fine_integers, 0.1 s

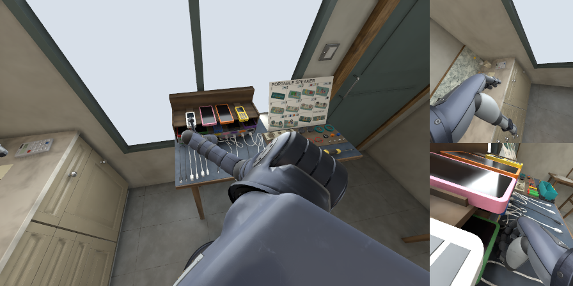R 472 -505 9, 27 -31 -91, -69 -73 4, 0, tips 17 40 104, 19 52 106, 7 45 63, -10 42 56, -22 41 51. L 606 61 455, 0 0 -100, -100 0 0, 96, tips 15 12 123, 21 -106 124, 4 -106 125, -13 -107 122, -28 -104 102. Base. Head -53 50. Camera 95 -60 691, 39 -51 -76, -79 -61 0
47177,-50496,912,26946,-10600,5564,0,1697,3962,10430,1929,5227,10602,680,4514,6307,-972,4226,5639,-2177,4131,5145,60618,6132,45475,22216,-22210,20,9600,1505,1197,12309,2111,-10564,12424,399,-10617,12530,-1255,-10691,12154,-2815,-10436,10223,0,0,0,-9172,8680

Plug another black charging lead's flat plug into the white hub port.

47264,-50507,942,26988,-10558,5544,0,1796,3661,10479,1878,5733,10552,630,4412,6923,-975,4110,6226,-2130,3931,5503,60805,5992,45392,22215,-22209,-6,9600,1504,1196,12309,2111,-10564,12424,399,-10617,12530,-1256,-10692,12154,-2816,-10435,10223,28,-4,-5,-9168,8679
